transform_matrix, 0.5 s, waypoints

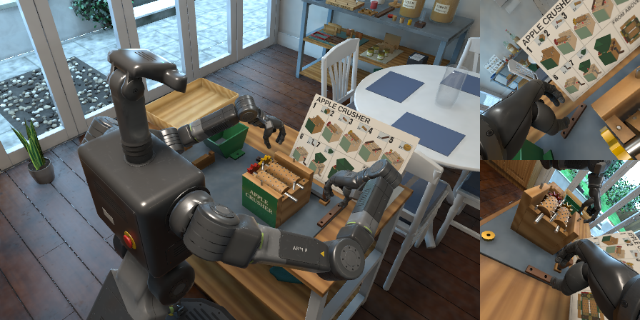R 538 -219 123, 2 10 -99, 4 99 10, 31, tips 15 24 124, 24 70 125, 6 70 125, -10 40 66, -21 39 60. L 594 108 142, 6 -5 -100, -99 14 -7, 31, tips 15 -24 124, 23 -70 125, 6 -70 125, -10 -40 66, -21 -39 60. Base. Camera -295 -637 1035, 53 55 -65, 72 -69 0
right matrix: -0.999 0.036 0.024 0.538 0.038 0.994 0.103 -0.219 -0.021 0.104 -0.994 0.123; gripper: 0.031; thumb: 0.015 0.024 0.124; index: 0.024 0.070 0.125; middle: 0.006 0.070 0.125; ring: -0.010 0.040 0.066; little: -0.021 0.039 0.060
left matrix: -0.141 -0.988 0.060 0.594 -0.989 0.139 -0.047 0.108 0.039 -0.066 -0.997 0.142; gripper: 0.031; thumb: 0.015 -0.024 0.124; index: 0.023 -0.070 0.125; middle: 0.006 -0.070 0.125; ring: -0.010 -0.040 0.066; little: -0.021 -0.039 0.060
base: 0.000 0.000 0.000

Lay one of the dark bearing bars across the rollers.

right matrix: -0.999 -0.034 -0.001 0.555 -0.034 0.999 0.000 -0.204 0.001 0.000 -1.000 0.059; thumb: 0.015 0.024 0.125
left matrix: 0.318 -0.948 0.037 0.613 -0.943 -0.320 -0.094 0.129 0.101 -0.005 -0.995 0.062; gripper: 0.032; thumb: 0.015 -0.023 0.124
